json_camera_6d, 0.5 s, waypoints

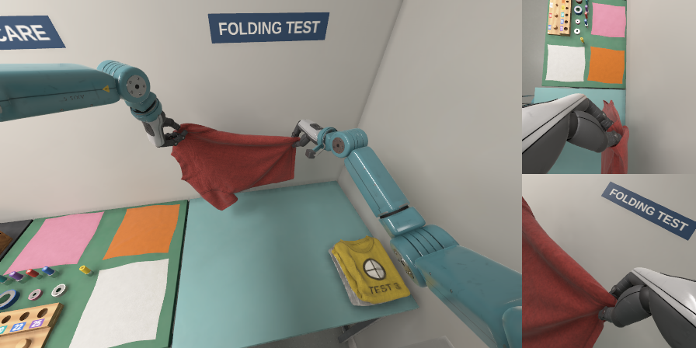R 115 -111 694, -35 33 88, -23 -94 26, 0, tips 14 39 125, 22 49 125, 4 48 126. L -241 -123 600, 42 -13 90, 41 -86 -32, 0, tips 20 -38 125, 22 -51 126, 5 -39 121. Base. Head -10 42. Camera 772, 0 -74 -67
{"right": {"position": [0.115, -0.111, 0.694], "rotation": [-0.907, 0.110, -0.406, -0.230, -0.938, 0.260], "gripper": 0.000, "thumb": [0.014, 0.039, 0.125], "index": [0.022, 0.049, 0.125], "middle": [0.004, 0.048, 0.126]}, "left": {"position": [-0.241, -0.123, 0.600], "rotation": [-0.812, -0.500, 0.303, 0.409, -0.856, -0.316], "gripper": 0.000, "thumb": [0.020, -0.038, 0.125], "index": [0.022, -0.051, 0.126], "middle": [0.005, -0.039, 0.121]}, "base": [0.000, 0.000, 0.000], "head": [-0.176, 0.733]}

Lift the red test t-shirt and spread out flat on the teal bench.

{"right": {"position": [0.105, -0.072, 0.789], "rotation": [-0.915, 0.127, -0.384, -0.237, -0.938, 0.253], "gripper": 0.000, "thumb": [0.020, 0.079, 0.103], "index": [0.017, 0.022, 0.109], "middle": [0.005, 0.033, 0.117]}, "left": {"position": [-0.249, -0.118, 0.665], "rotation": [-0.822, -0.507, 0.259, 0.409, -0.842, -0.351], "gripper": 0.000, "thumb": [0.021, -0.079, 0.102], "index": [0.017, -0.021, 0.109], "middle": [0.005, -0.034, 0.117]}, "base": [0.000, 0.000, 0.000], "head": [-0.176, 0.734]}
